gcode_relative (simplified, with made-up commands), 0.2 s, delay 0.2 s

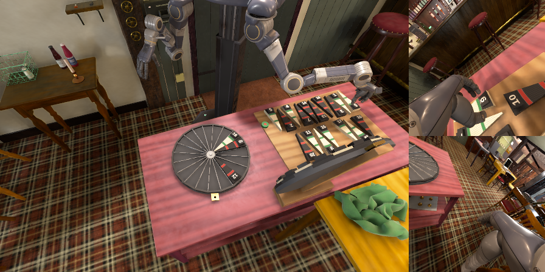R 334 -265 185, 0 0 -100, 100 0 0, 96, tips 15 -12 123, 21 106 124, 4 106 125, -13 107 122, -28 104 102. L -92 778 78, 1 -1 -100, 74 -67 1, 40, tips 15 -19 124, 23 -74 125, 6 -75 126, -10 -41 66, -22 -39 59. Base. Camera 994 475 887, -49 -31 -82, -50 86 -3

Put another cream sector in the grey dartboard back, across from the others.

T2 G91 G1 X-2.6 Y1.5 Z-2.9 A-0.1 B0.2 C0.2 S40.2
